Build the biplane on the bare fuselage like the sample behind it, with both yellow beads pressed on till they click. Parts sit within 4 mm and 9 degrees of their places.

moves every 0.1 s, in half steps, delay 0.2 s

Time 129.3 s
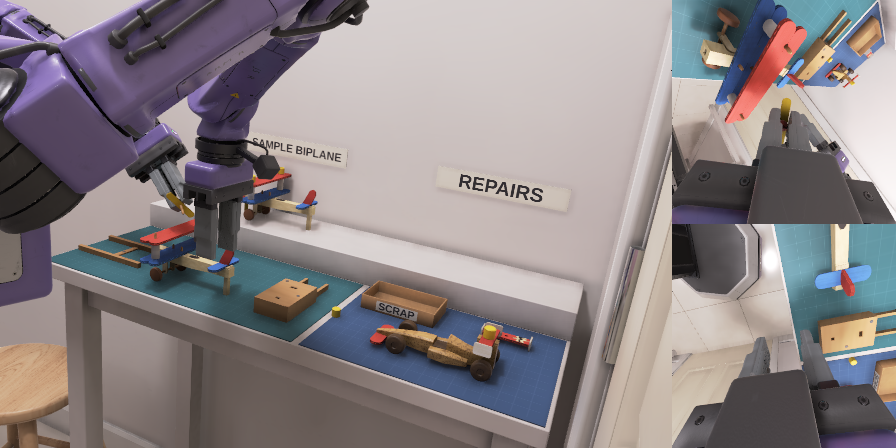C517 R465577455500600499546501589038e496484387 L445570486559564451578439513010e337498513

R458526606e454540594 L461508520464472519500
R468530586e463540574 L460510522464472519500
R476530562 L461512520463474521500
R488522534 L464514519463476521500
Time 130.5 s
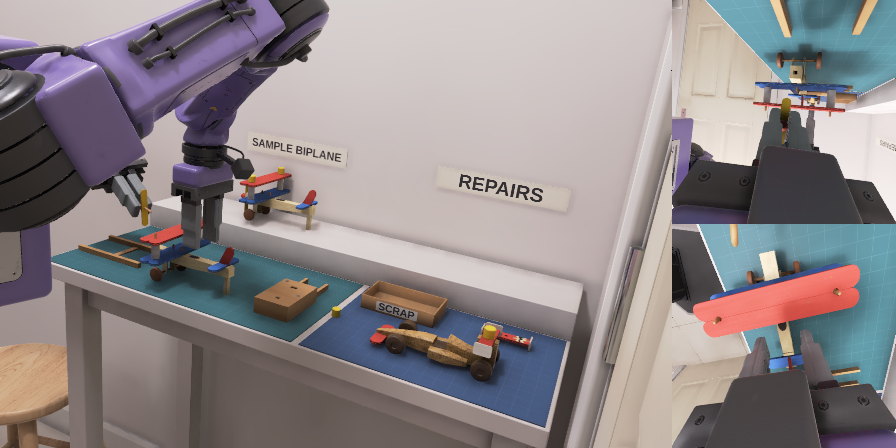C517 R454585482500600500546500589038e485494412 L426578496564551442569497572010e322506510

L492542504462480523500e514522514
L497542501462480523500e526516516
L500544500462480525500e530514517
L505542498462480523500
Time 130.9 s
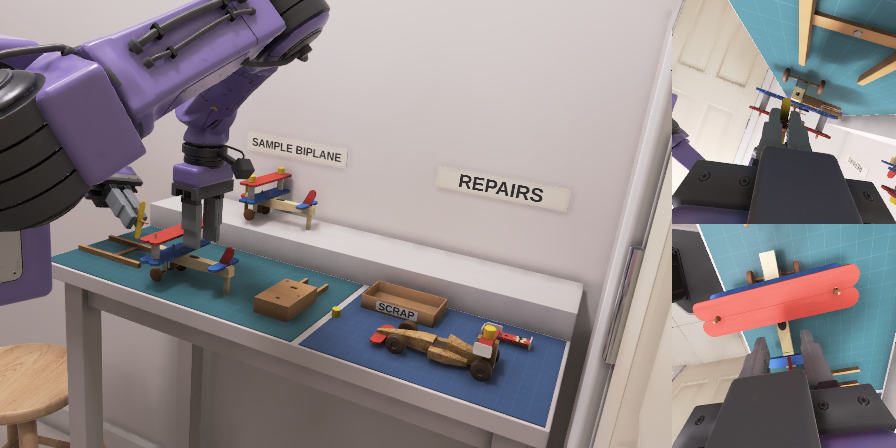C517 R454585482500600500546500589038e485494412 L424584497565546439558523578010e323510512

L508540496465482522500
L508534496471486517500
L506526496478490514500
L503514499488494509500
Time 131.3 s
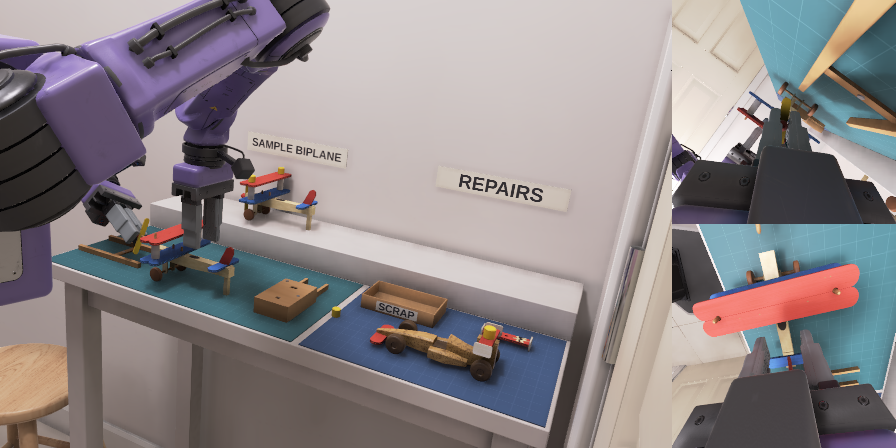C517 R455585482500600500546500589038e485494412 L424592497566540436545547576010e329512515

L501506498494496504500
hold
hold
R500518500
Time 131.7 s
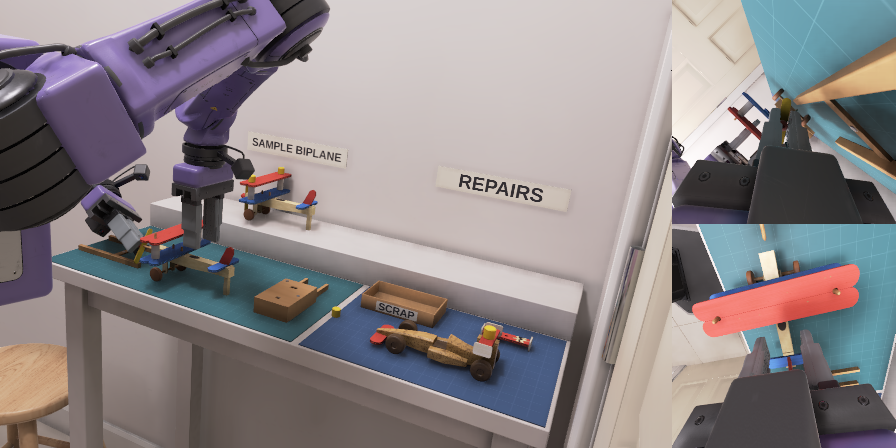C517 R455585482500600500546500589038e485494412 L425595496566538436538557573010e332514516

R499534502
R497546501
R497542501
R500536500
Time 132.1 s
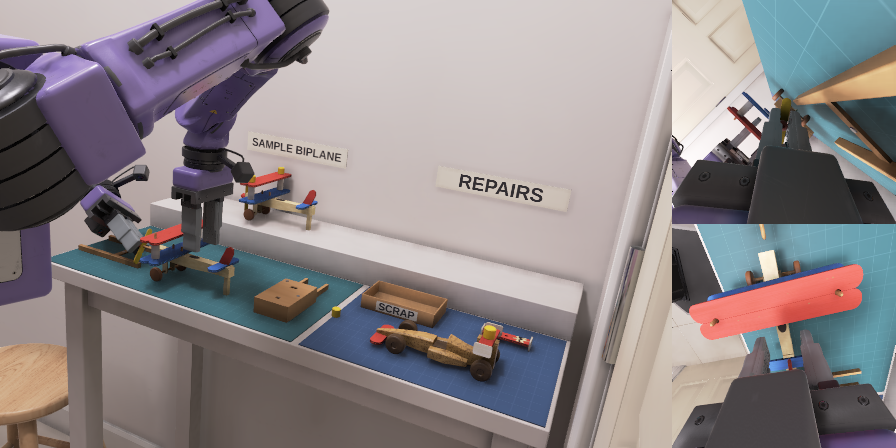C517 R455587482500600500546500589038e485495413 L425595496567538436537557573010e331514516

R501528498
R501518498
hold
hold
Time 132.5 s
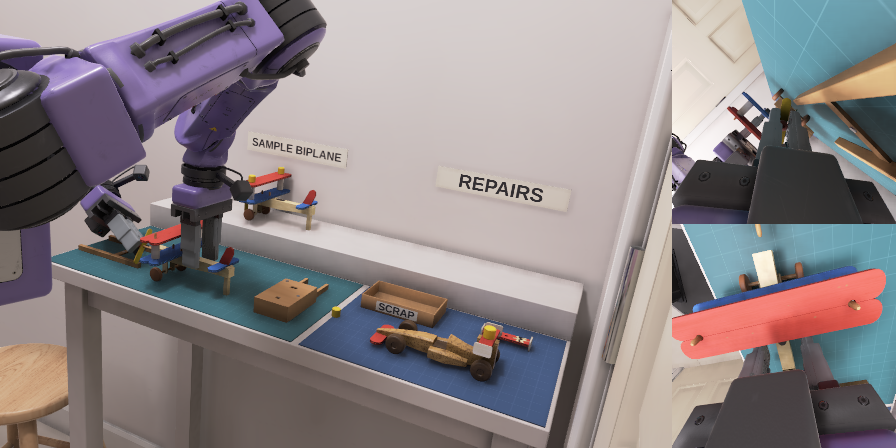C517 R454594482500600500546500589038e484498415 L425595496567538436537557573010e331514516

hold
R500500500500498500462
hold
hold
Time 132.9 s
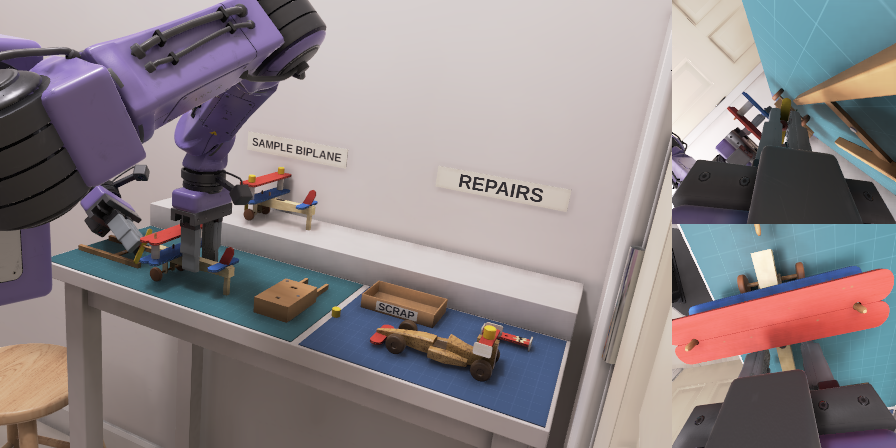C517 R454595482500600500546500589038e484499415 L425595496567538436537557573010e331514516

hold
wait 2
L503500497499498502500
L506500494497496503500
L512500491
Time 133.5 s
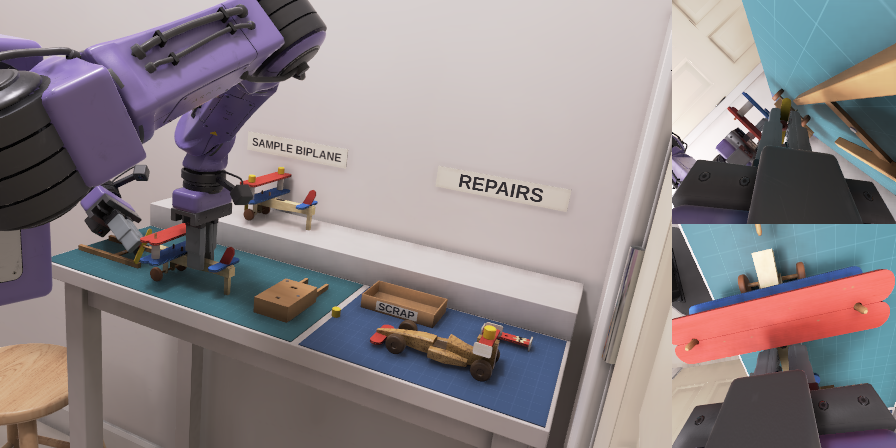C517 R454595482500600500545500589015e484499415 L425595496567538436537557573010e331514516

L516500491
L521500488
L524500487
L526500486
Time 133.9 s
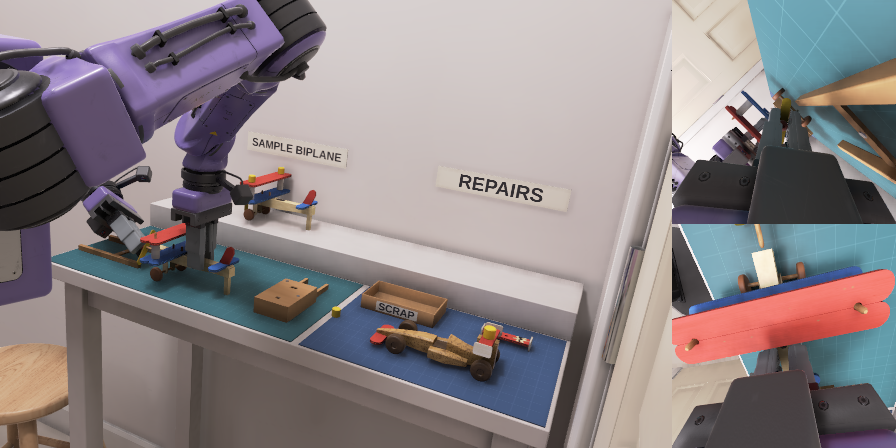C517 R454595482500600500545500589015e484499415 L427595495567538436536559573010e333514517

L526500486501500498500
L520500490508500496500
L512500496516500491500
L504500499526500488500
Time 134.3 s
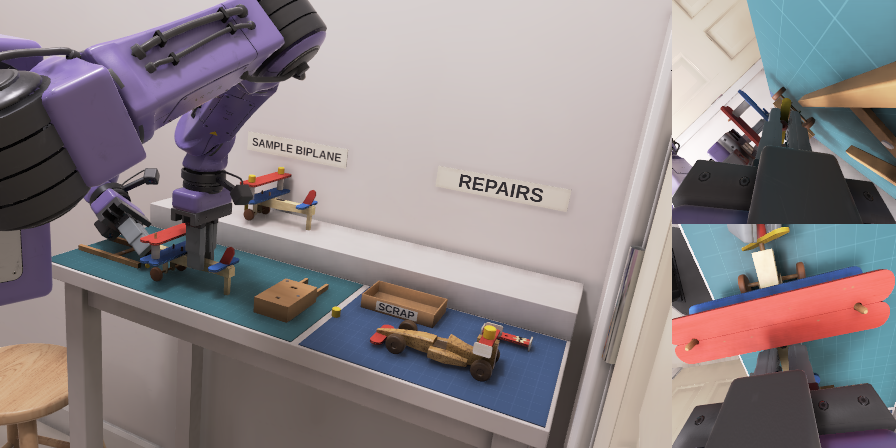C517 R454595482500600500545500589015e484499415 L431595493567538436536559573010e336514518

L502500501531500483500
L500500500536500483500
L502502501538500482500
L502500501539500480500
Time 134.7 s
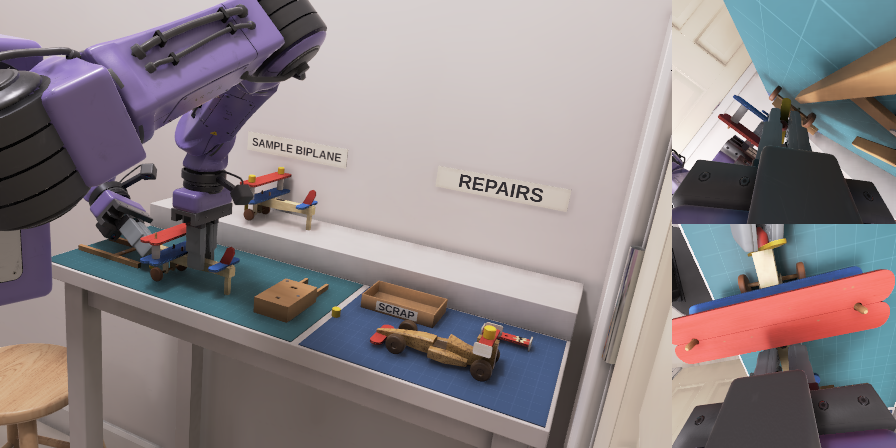C517 R455595482500600500545500589015e485499415 L432595493570542442540544580010e334514517

L502500501537500479500
L502500501536500481500
L502500501534500482500
L502498501526500486500
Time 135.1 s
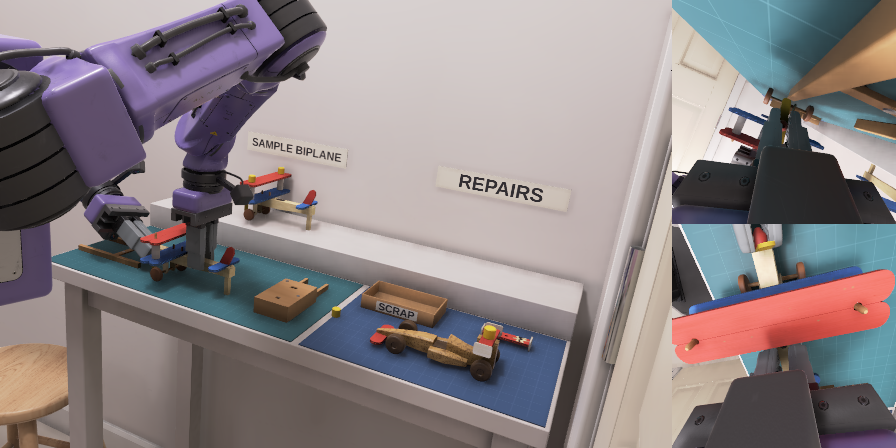C517 R454595482500600500545500589015e484499415 L432595493575545452543521588010e328516515

L502498501520500490500
hold
L500500500505500498500
R498500499 L501500498
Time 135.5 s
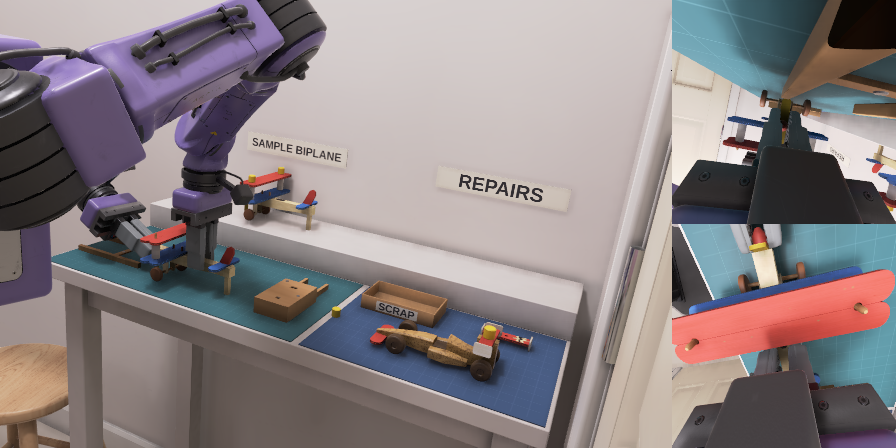C517 R454595482500600500545500589015e484499415 L432595493579547460544503590010e323518514

hold
hold
R498500499500500500512 L501500498500500500513
hold
hold
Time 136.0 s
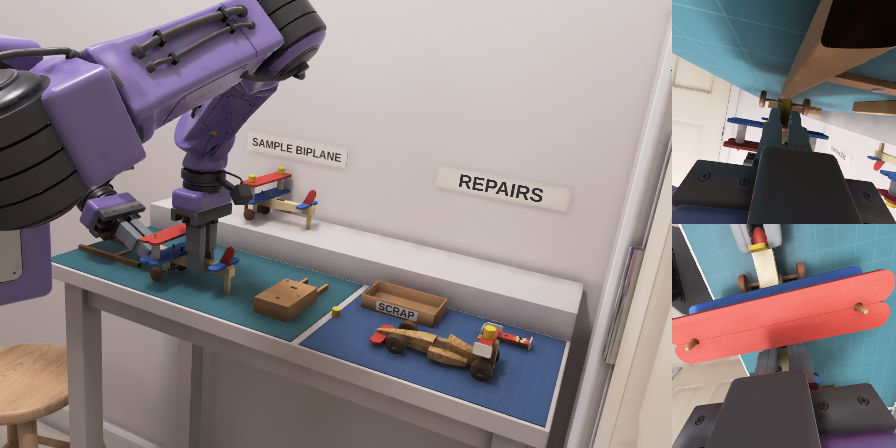C517 R454595482500600500545500589015e484499415 L432595493579547460544502590010e323518513

hold
R502496501 L497498503
R502476501 L484490509
R503452499e503480484 L469482521502500501500
R505432498e506470477 L463478538507504509500
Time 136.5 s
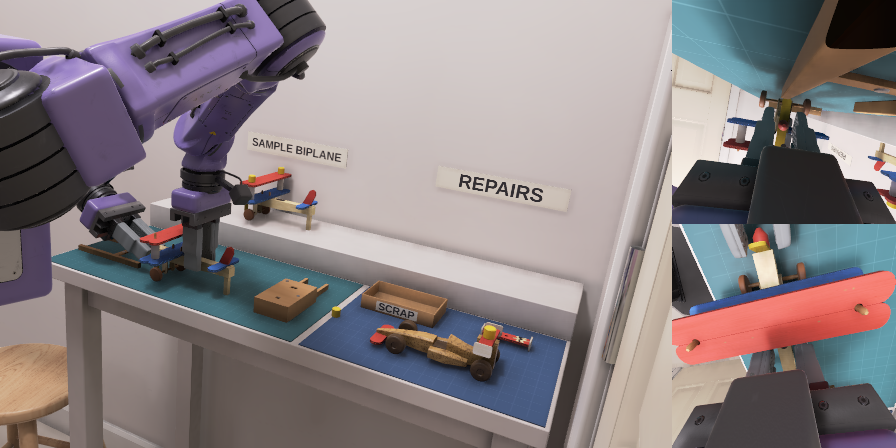C517 R454595482500600500545500589027e484499415 L432595493579547460544502590023e322518513

R517424493e511468470 L466480556513508517500
R552430484e526470456 L473484575520512526500e535416497
R588444474e541480443 L482490593523514531507
R616470465e555494435 L489492602524514534500
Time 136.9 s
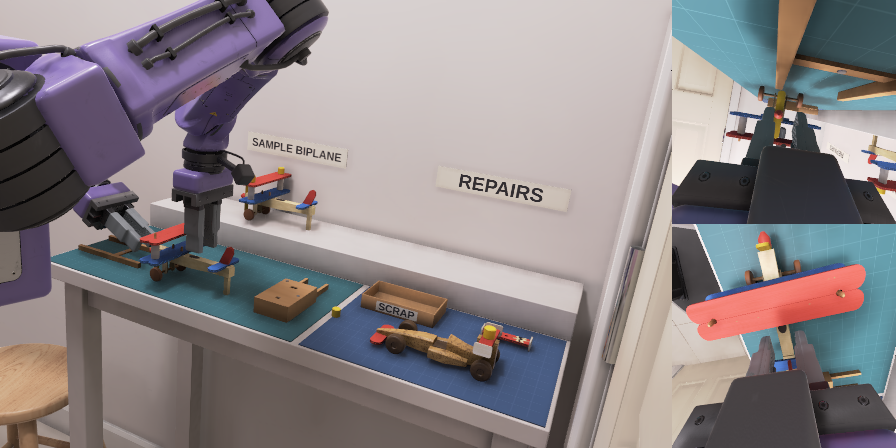C517 R455585482500600500545500589027e485494412 L427592499577551460546501589023e319513511

R628494460500500500509e559508436 L494496606524516534500
R633516460e557520440 L499498606524516534500
R631528459e553528445 L501502604524518534500
R631540459498498499500e547534451 L505508599523518531500
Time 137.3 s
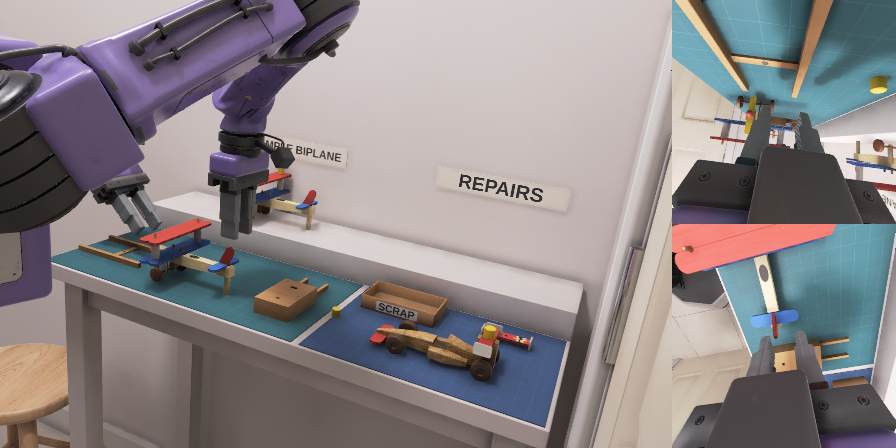C517 R472578477500600501545500589034e493492402 L424591515562569463553498585030e330499511

R627546460e543540456 L509514590519516530500
R621554462e539544463 L511520565515514524500
R609560466e533548471 L510522544510510519500
R586558473 L507516522507506511500
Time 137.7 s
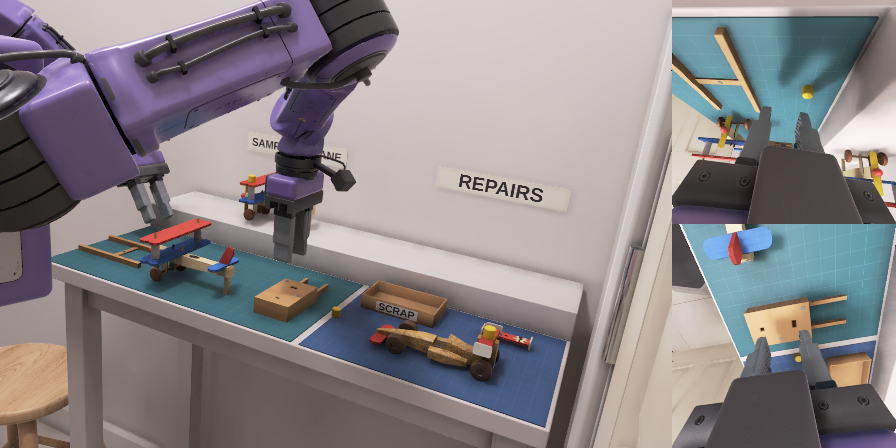C517 R494584470500600500544500590036e502498393 L425592532544583467562498578030e347494513

R560550481
R531530490
hold
hold
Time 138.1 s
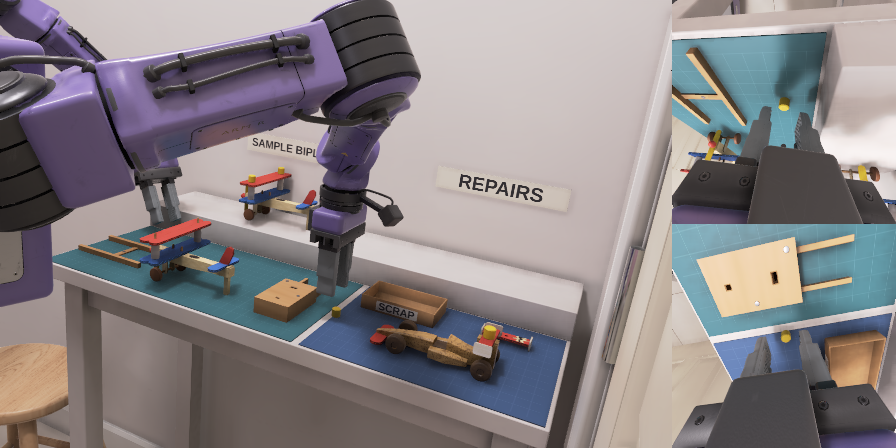C517 R510594465499600500544501590036e507505389 L426595538535588469566500575030e355494513

L500500500
hold
R500500500
R500510500 L503508497
R501528498 L507524492
R499540497500498500500 L510534489
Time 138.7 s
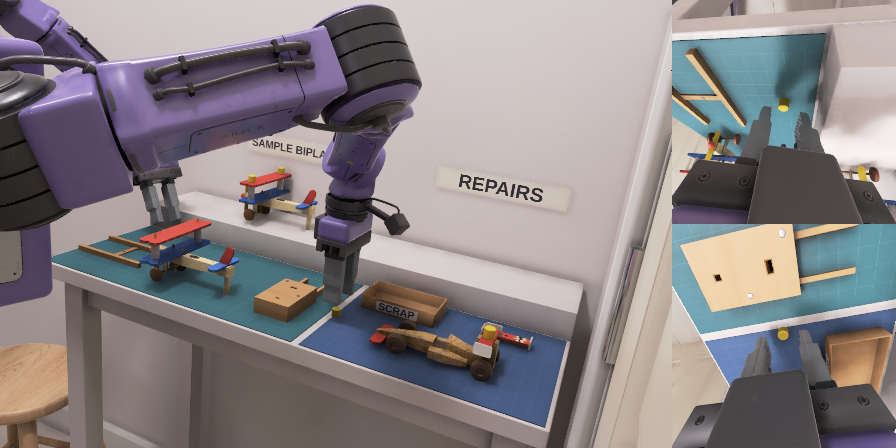C517 R512596465500600500544500590036e507506389 L426595538535588469566500576030e355494513

R501540498 L511534487
R500530500 L510526491
hold
hold
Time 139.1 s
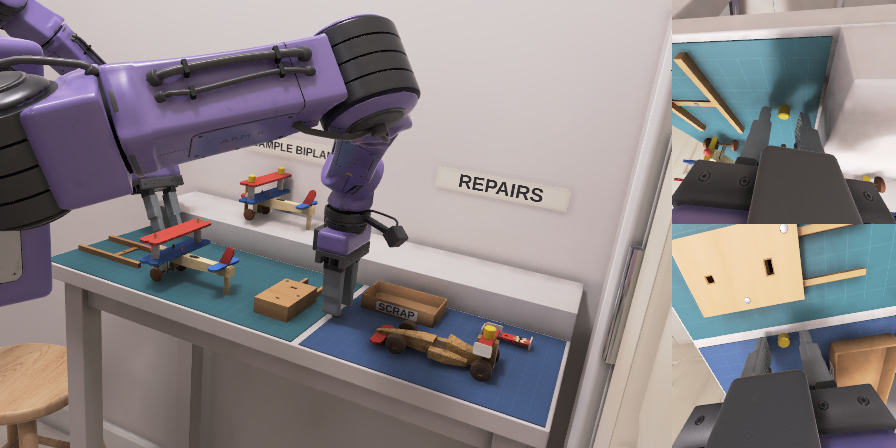C517 R512601465500600500544500590036e507509390 L428599536535588469566500576030e357496514

hold
R500500500500500500464 L500500500500500500470
hold
hold
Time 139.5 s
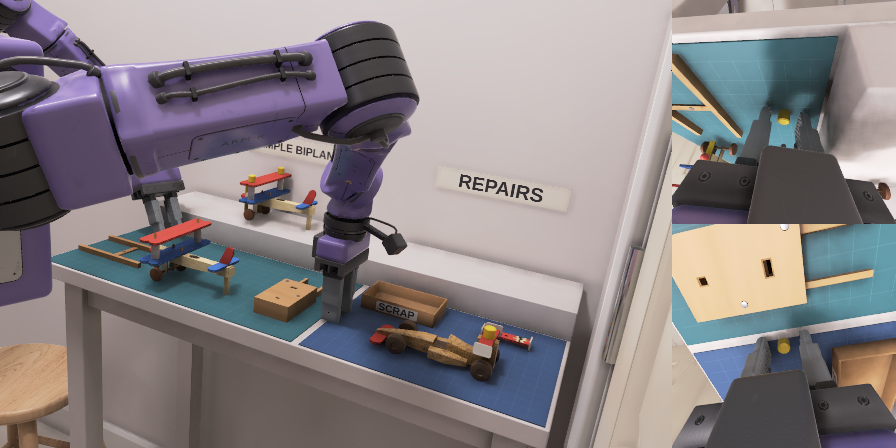C517 R512603465500600500544500590036e507509390 L428601536535588469566500575030e358497515

hold
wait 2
R489476500 L496478499502506501500
R475452504 L495458496502512501500
R444430508e489458494 L505438479504524501500
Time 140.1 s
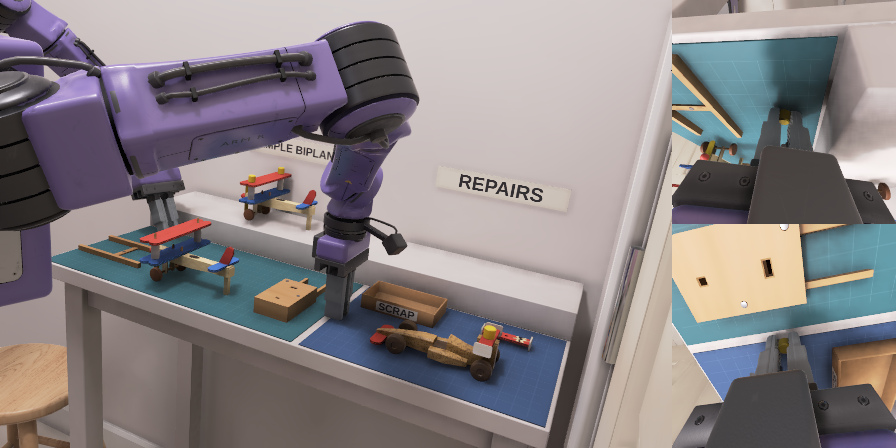C517 R512603465500600500544500590013e507510390 L428601536535588469566500575013e358497515

R413424512 L518432455503534503500
R389428514 L535430436503542503500
R378436516500500500500 L543434426503546503500
R371442518 L547440421501548503500
